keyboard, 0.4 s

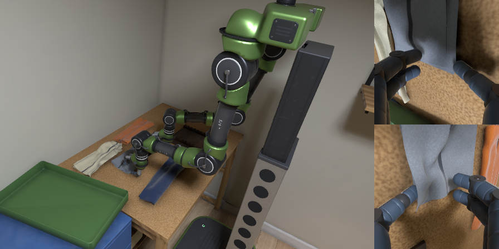R -79 902 1199, -55 79 27, -71 -61 35, 41, tips 0 -29 145, 12 29 147, -12 28 147. L -184 903 981, -47 79 40, 60 62 -51, 40, tips 0 30 145, 12 -27 147, -12 -28 146. Base. Camera 939, 7 52 85, 99 -13 0

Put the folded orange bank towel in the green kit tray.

R> d8 r5 s3 x1 index 0 -1 0 L> d7 r5 s6
